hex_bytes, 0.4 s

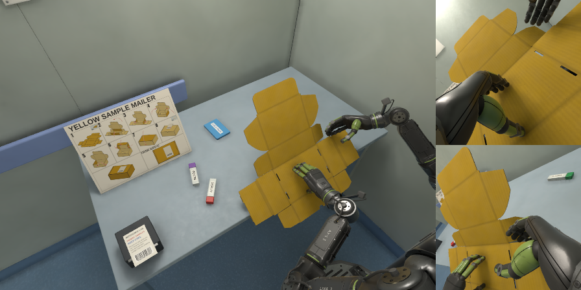R 434 771 708, -76 41 -51, -48 18 86, 62, tips 15 8 125, 21 85 125, 4 85 125, -12 87 122, -27 88 109. L 307 885 578, -31 79 53, 26 61 -75, 87, tips 15 4 125, 21 -98 126, 4 -98 125, -13 -99 122, -28 -98 106. Base. Camera 1687, -4 75 66, 100 5 0

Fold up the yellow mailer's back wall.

7E68DD8037D480396D5C38008008008008008008008008008008008008008008008008008008008008003E87FF80D7F380080080080B7F1803800800800800800800800800800
